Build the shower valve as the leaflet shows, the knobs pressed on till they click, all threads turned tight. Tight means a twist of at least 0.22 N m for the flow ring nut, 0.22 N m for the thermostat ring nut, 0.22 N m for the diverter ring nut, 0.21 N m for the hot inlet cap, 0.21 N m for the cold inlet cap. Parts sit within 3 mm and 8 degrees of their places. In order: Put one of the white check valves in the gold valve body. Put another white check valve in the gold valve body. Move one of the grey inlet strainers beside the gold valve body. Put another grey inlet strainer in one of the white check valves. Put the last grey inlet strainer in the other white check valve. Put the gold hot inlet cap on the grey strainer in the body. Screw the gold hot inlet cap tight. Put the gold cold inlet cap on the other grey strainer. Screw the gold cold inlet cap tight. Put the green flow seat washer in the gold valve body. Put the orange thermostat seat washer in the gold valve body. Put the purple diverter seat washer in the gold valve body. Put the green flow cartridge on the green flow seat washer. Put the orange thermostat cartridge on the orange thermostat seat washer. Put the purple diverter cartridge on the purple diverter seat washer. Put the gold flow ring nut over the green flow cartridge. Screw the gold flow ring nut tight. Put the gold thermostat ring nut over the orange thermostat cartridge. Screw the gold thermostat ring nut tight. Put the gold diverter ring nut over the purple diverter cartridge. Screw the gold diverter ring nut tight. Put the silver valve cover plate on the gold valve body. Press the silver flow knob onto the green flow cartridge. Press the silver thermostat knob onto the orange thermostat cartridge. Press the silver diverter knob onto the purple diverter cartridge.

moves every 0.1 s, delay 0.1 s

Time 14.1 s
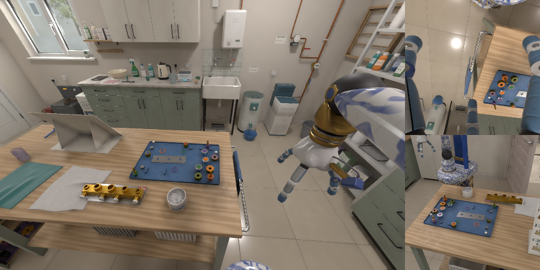C537 R571589318500600500408500539142t500418647i571541647m429541647e554537239 E522537

hold
R500497500
R500490500e500491500
R500482500e500482500
R500478500e500478500
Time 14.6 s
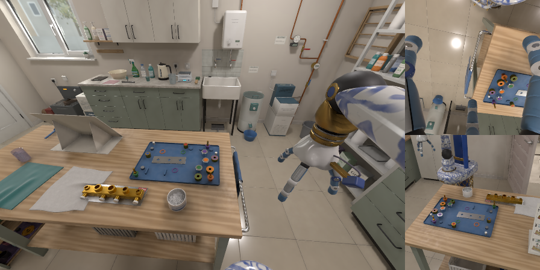C537 R571588318500600500408500539142t500418647i571541647m429541647e554538239 E522537

R500477500e500479500
R500479500e500480500
R501485500e500480499
hold
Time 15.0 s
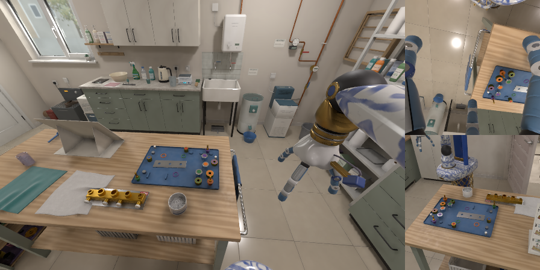C537 R571589318500600500408500539142t500418647i571541647m429541647e554537239 E522537

R500499500
hold
hold
hold
B500501501
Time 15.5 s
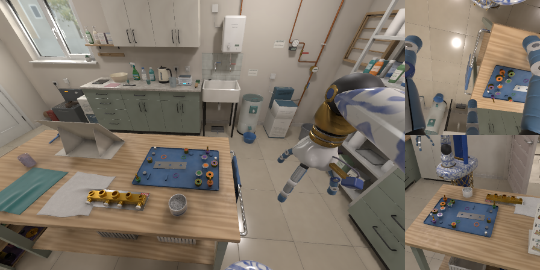C537 R571589318500600500408500539142t500418647i571541647m429541647e554537239 E522537

B501506503
B501513506
B501519509
B502524511
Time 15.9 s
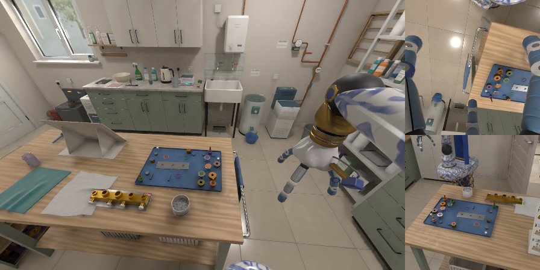C537 R571589318500600500408500539142t500418647i571541647m429541647e554537239 E522537

B503530514
B503536517
B503540519
B503544521
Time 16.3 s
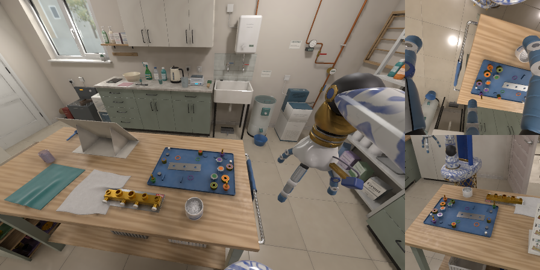C537 R571589318500600500408500539142t500418647i571541647m429541647e556537238 E522537

B503548523
B503550524
B503552525
B503553525
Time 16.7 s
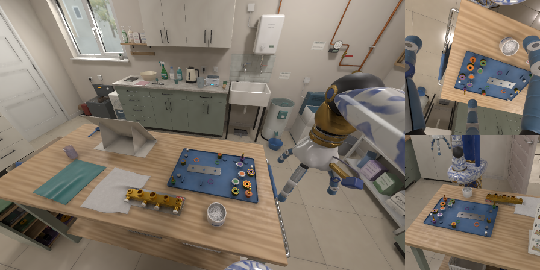C537 R571589318500600500408500539142t500418647i571541647m429541647e557537238 E522537

B504553525
B504552525
B503550524
B503548522
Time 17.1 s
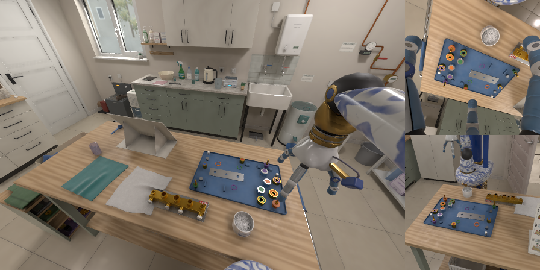C537 R571589318500600500408500539142t500418647i571541647m429541647e554537239 E522537

B503545521
B503541520
B503537517
B503532515
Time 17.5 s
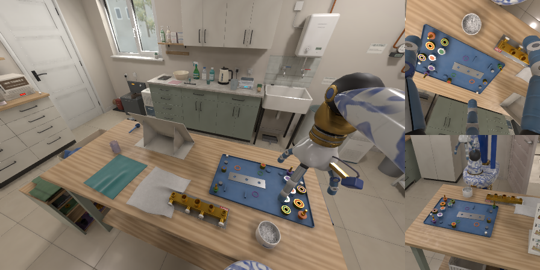C537 R571589318500600500408500539142t500418647i571541647m429541647e554537239 E522537

B502526513
B501520509
B501514506
B501507504
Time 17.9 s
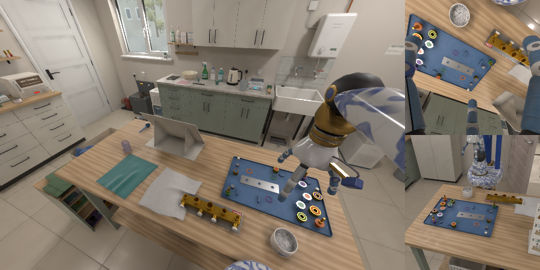C537 R571589318501600500408501539142t500418647i571541647m429541647e554537239 E522537

hold
hold
hold
hold
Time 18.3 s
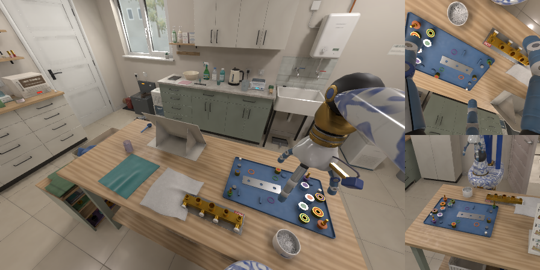C537 R571589318500600500408500539142t500418647i571541647m429541647e554537239 E522537

hold
hold
E491506
E468521
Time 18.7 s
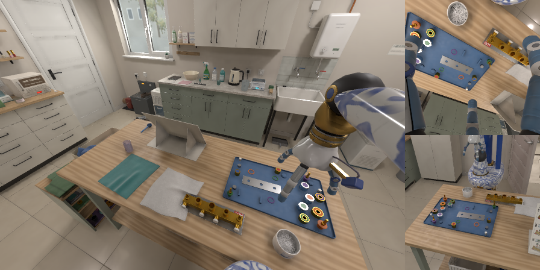C537 R570589319500600500408500538142t500418647i571541647m429541647e554537240 E522537

E438540
E416555
E412558
E430546
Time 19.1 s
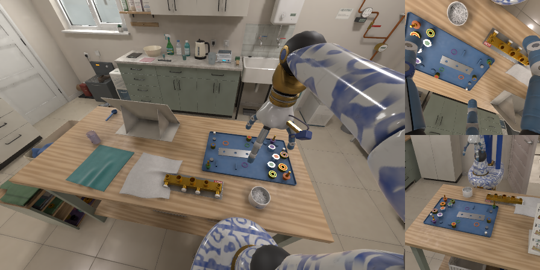C547 R546586334500600500401500513142t500418647i571541647m429541647e551534254 E507547

hold
hold
hold
hold
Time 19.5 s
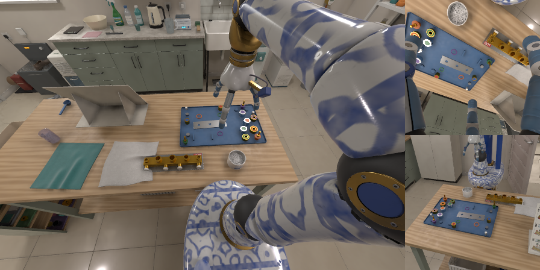C554 R527584342500600500400500494142t500418647i571541647m429541647e546533264 E496554

hold
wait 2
R503500504500501500500t500505500i496498500m504498500
R506500509500502500500t500510500i491495500m509495500
R510500515500504500500t500511500i490494500m510494500
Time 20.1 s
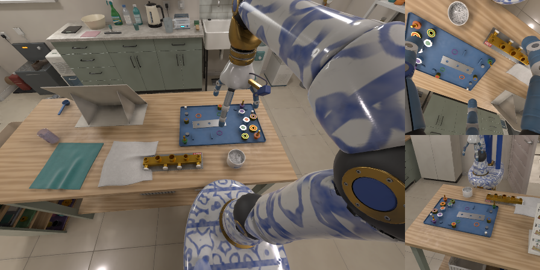C554 R528584344500600500400500496137t500424647i566538647m434538647e545532266 E496554

R515500521501506500500t500510500i491495500m509495500
R520500529501508500500t500507500i491495500m509495500
R524500535501509500500t500505500i491495500m509495500
R525501537502510499500t500505500i491495500m509495500
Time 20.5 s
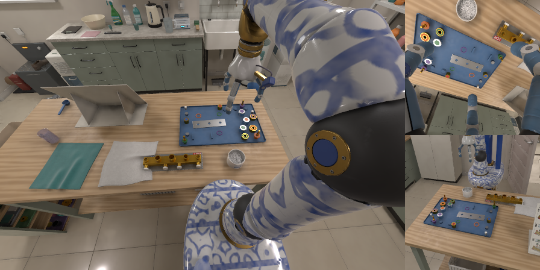C554 R536584356500600500400500507111t500435647i554531647m446531647e539532276 E496554

R526502537502510499500t500506500i491495500m509495500
R526502537502510500500t500507500i491494500m509495500
R526503538502510500500t500508500i491494500m509494500
R526504537502510499500t500508500i490494500m510494500
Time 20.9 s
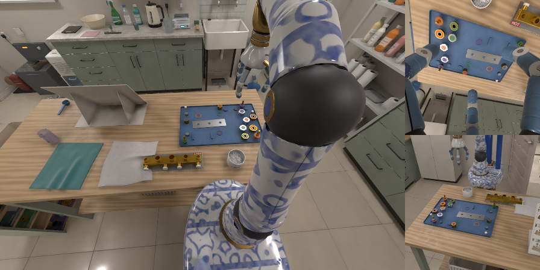C554 R548585373500600502403500522089t500443647i544525647m456525647e534535292 E496554

R526505537501510499500t500508500i490494500m510494500
R526506537502510500500t500508500i489494500m511494500
R526507537502510500500t500508500i489494500m511494500
R526509536502510500500t500511499i489494499m511494499
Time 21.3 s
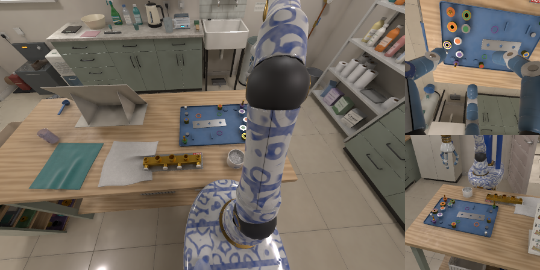C554 R558587387501600503406500535067t500452647i533519647m467519647e533541307 E496554

R525512536502510500500t500512499i489494499m511494499
R525514536502510500500t500512500i495497500m505497500
R524517534502509500500t500512500i496498500m504497500
R522521529502510501500t500511500i498499500
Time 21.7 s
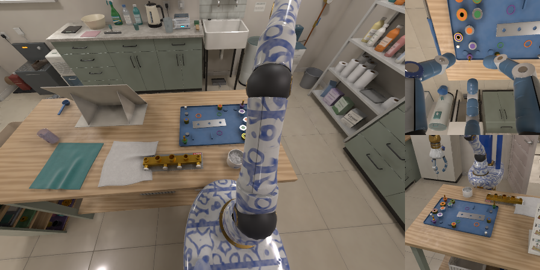C554 R570593402502600504413500549042t500466647i523513647m477513647e540554326 E496554

R520524524502510501500t500503499i493496498m507496498
R517528519502510500500t500513494i480489490m520489490
R515532517502510500500t500503500i500500501m500501500
R513535517502510501500t500509498i492495496m508496496
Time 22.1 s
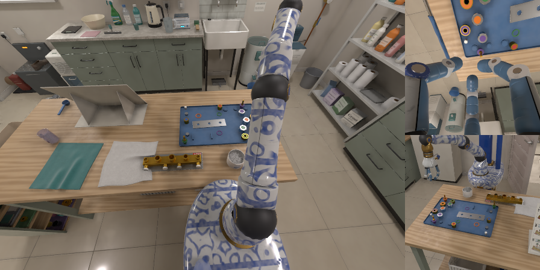C554 R578605412502600505421499562015t500479643i511506642m489506642e549566336 E496554

R513537517502510501500t500497504i510506505m490506505
R512540517502510500500t500497502
R510541516502510500500
R508542516501510500500i504502501m496502501
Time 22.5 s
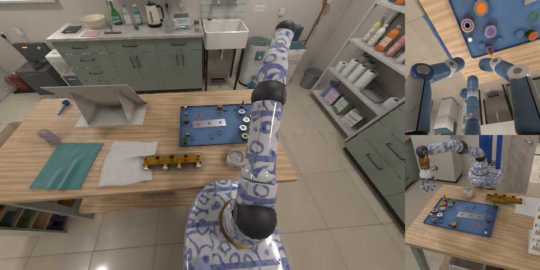C554 R584622420502600507432496573027t500477646i518511646m482511646e552574341 E496554

R507543515501510500500
R507544513502510501500
R506544511502510501500e499520509
R504544508502509500500
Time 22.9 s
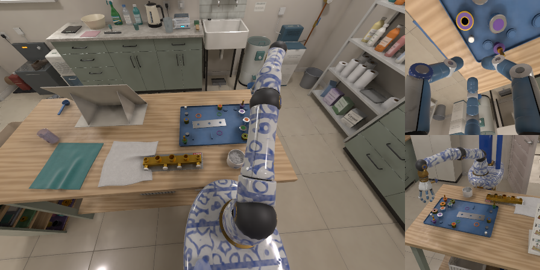C554 R587644427502600508446494584031t500476647i520512647m480512647e554587347 E496554

R502543506502509500500
R500536502501508500500
R500528501501507500500
R500519500501505500500
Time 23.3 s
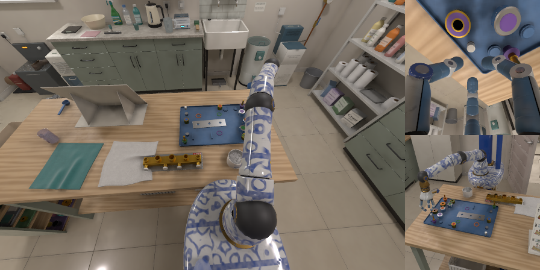C554 R588661428503600509456493590031t500476647i520512647m480512647e552591349 E496554

R500513500501503500500
R500506500
hold
hold
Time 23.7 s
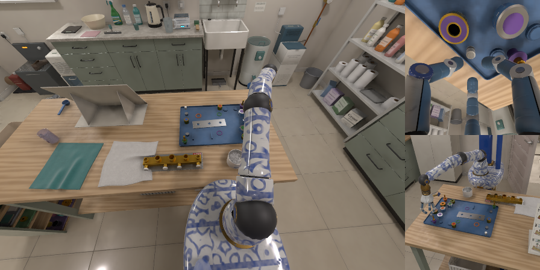C554 R588664428503599510459492591031t500476647i520512647m480512647e551592349 E496554

hold
R500501498499497500500
R501502496498494501500
R501505496497495501500
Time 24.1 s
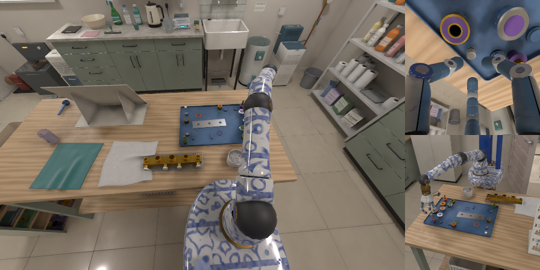C554 R588664427503600509456493589031t500476647i520512647m480512647e551592349 E496554

R501508497498496500500
R500511499
R500513500
R500511500
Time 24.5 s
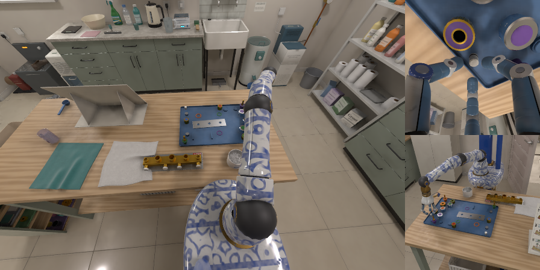C554 R588669427502600507452495587031t500476647i520512647m480512647e552594349 E496554

R500507500
R500504500
R501503500
R501502500
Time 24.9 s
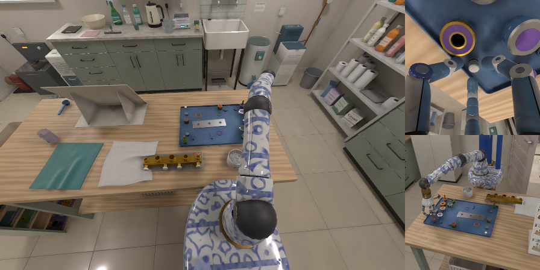C554 R588672427502600507452495587031t500476647i520512647m480512647e552595350 E496554

hold
hold
Rt500503500i497498500m502499500
R500500499500499500500t500505500i495497500m504497500
Rt500505500
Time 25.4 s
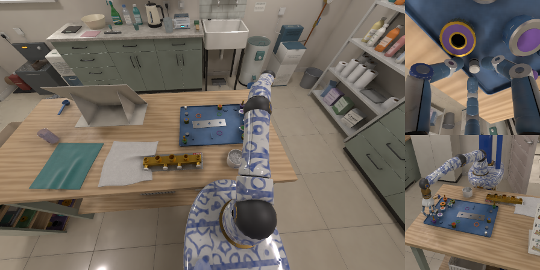C554 R588672426502600507451495587029t500478647i519511647m480512647e552596350 E496554

Rt500505500i495497500m504497500
Rt500505500i495497500m504498500
R500500500500499500500t500505500i495497500m505498500
Rt500505500i495497500m505498500
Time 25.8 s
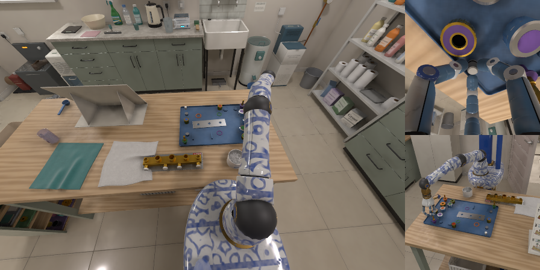C554 R588672426502600507450495587015t500485647i513507647m486508647e552595350 E496554

Rt500503500i497498500m502499500
R500499500500499500500t500505497i492495495m507495496
R500500500t500511493i484491489m515491490
Rt500516491i479488485m521488486
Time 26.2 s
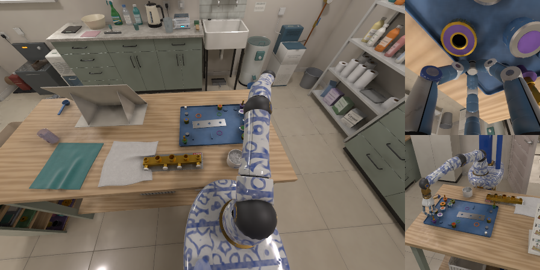C554 R588672426502600507449495586011t500487646i511506647m487507646e552595350 E496554

R500499500500499500500i481489487m520489487
R499493499t500515492
R498486498500498500500
R492479493500497500500
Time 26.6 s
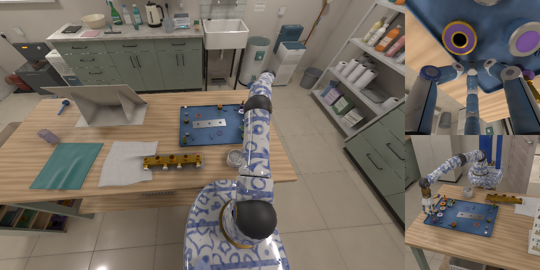C554 R588669426502600507448495585010t500487646i511506646m487507646e552593349 E496554

R485475486500496500500
R474474475499494500500e468456484
R464477465499493500500
R458483459499493500500
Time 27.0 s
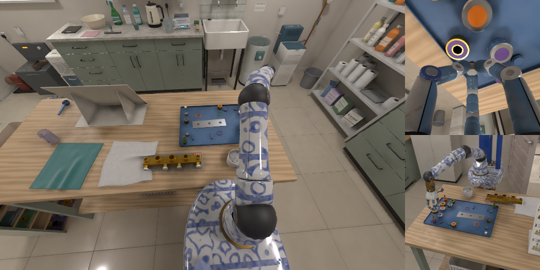C554 R579660418501600507442495581010t500487646i511506646m487507646e543580345 E496554

R457488457499492499500
R457491458499492499500
R457493458498493500500
R457495457498493500500
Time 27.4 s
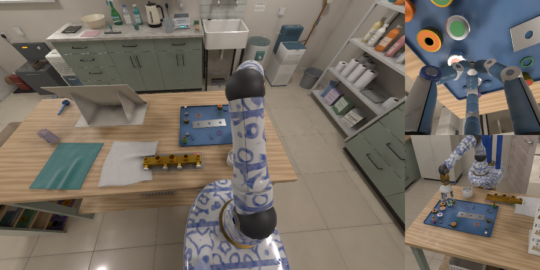C554 R558655397501600508432495573010t500487646i511505646m488507646e527555326 E496554

R456497457498492500500e482475464
R456497457499492500500e484478464
R456498457499493500500i481491488m519489488
R457498457498493501500
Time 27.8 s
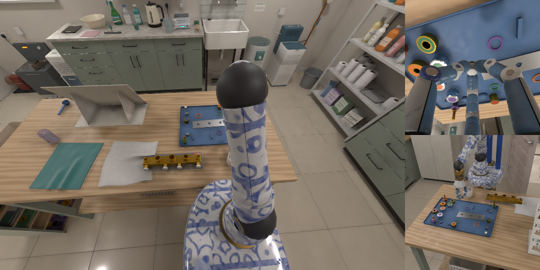C554 R538654378500600508424495565010t500487646i511506646m488507646e520544309 E496554

R457498458498492501500
R456499458499492500500
R456499457499493500500
R457499457499493500500
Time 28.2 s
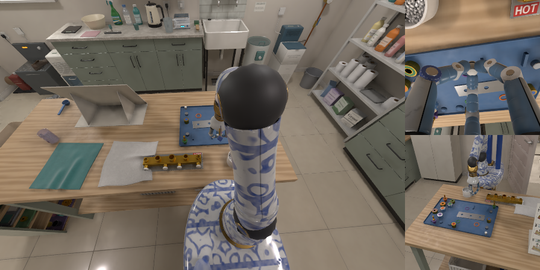C554 R521653362499600508418495556010t500487646i510506646m488507646e520539297 E496554

R458500459499492500500
R464500465499493500500
R472500472499495501500
R480499481499497501500
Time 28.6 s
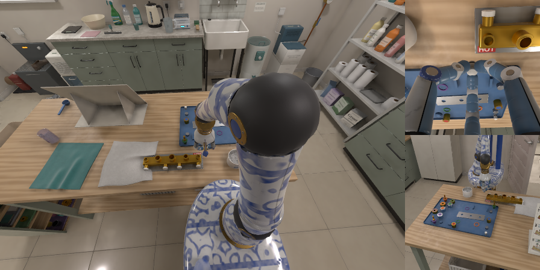C554 R504653345499600507412495547010t500487646i510506646m488507646e523535285 E496554

R487499488
R494500494499499500500
R499500498
hold
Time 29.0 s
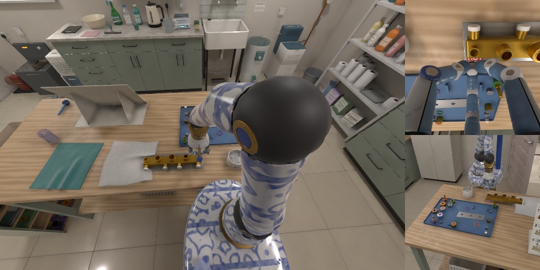C554 R499653340498600506411496545010t500487646i510506646m488507646e524534283 E496554

hold
R499501500
R497502500
R497503501
R499504501m519488487
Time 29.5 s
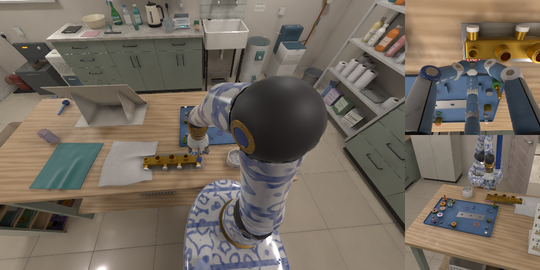C554 R498654340498600506411496545010t500487646i510506646m488507646e523535283 E496554

R500508500
R500512499
R500514500
R500512500
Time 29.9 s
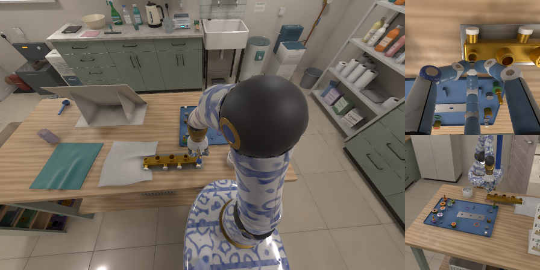C554 R498658340498600506411496545010t500487646i510506646m487507646e520536285 E496554

R500509500
R500507500
R500506500
R500506500
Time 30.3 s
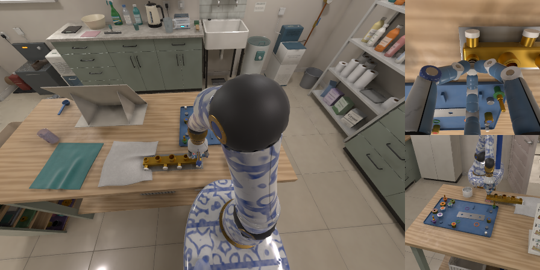C554 R498663341498600506411496545010t500487646i510506646m487507646e517537288 E496554

R500505500
R501505500e494502501
R501504500
R500503500
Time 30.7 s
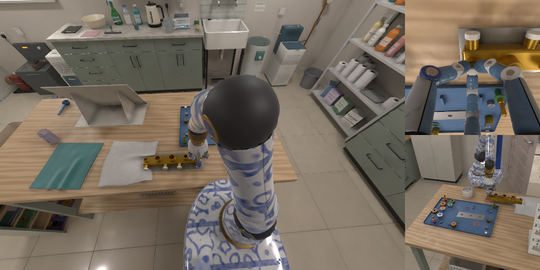C554 R498665341498600506411496545010t500487646i510506646m487507646e515538289 E496554

hold
R501502500501500500500
hold
hold
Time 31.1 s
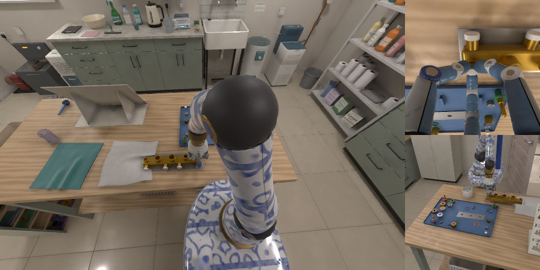C554 R498665341498600507411495545010t500487646i510506646m487507646e515538289 E496554

R500502501500499500500t500511494i486493492m515491491
Rt500504499i495498498m505497498
R501502500500498499500t500499500i500501500m499500500
R500501500t500499500i501501500m499501500
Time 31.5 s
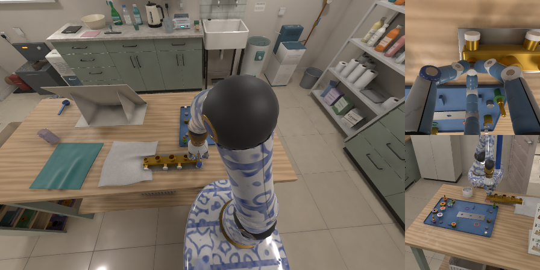C554 R498665341498600507410495543012t500486647i510506646m486507647e515538289 E496554

R500495500t500498499i502501500m499501499
R500488502t500498499i503501500m499501499
R498485510501499500500t500494500i506504501m496503500
R495487522501498501500t500492501i508505501m494504501
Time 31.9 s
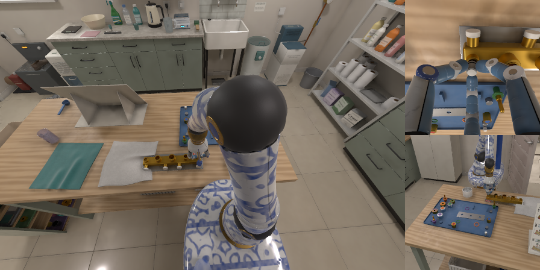C554 R498661343498600507409495542018t500483646i513508646m484509646e516537288 E496554

R491493540502497501500i507504501m496503501
R488498554504497501500m498502500
R486500560505496501500
R486500561505496502500
